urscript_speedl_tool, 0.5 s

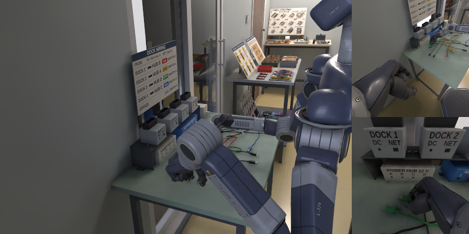R 2 700 1212, -38 82 -44, -75 0 66, 1, tips 17 34 124, 16 58 125, 6 44 71, -10 40 63, -21 39 56. L 29 441 638, 29 93 24, 64 0 -77, 14, tips 15 -26 124, 16 -68 126, 6 -43 74, -10 -41 66, -21 -39 59. Base. Camera 714, -2 38 92, 100 6 0

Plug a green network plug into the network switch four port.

speedl(in_tool([0.018, 0.003, -0.039, -0.02, 0.00, 0.04]), a=5) # right
rq_move(255) # right
set_thumb([-0.002, -0.004, 0.004]) # right
set_index([-0.002, 0.006, 0.004]) # right
set_middle([0.000, 0.001, -0.010]) # right
set_ring([0.000, 0.002, -0.009]) # right
set_little([-0.002, 0.001, -0.004]) # right
speedl(in_tool([0.000, 0.000, 0.000, 0.00, 0.00, 0.00]), a=5) # left
rq_move(217) # left
set_thumb([0.000, 0.000, 0.000]) # left
set_index([0.000, 0.000, 0.000]) # left
set_middle([0.000, 0.000, 0.000]) # left
set_ring([0.000, 0.000, 0.000]) # left
set_little([0.000, 0.000, 0.000]) # left
set_base([0.000, 0.000, 0.000])
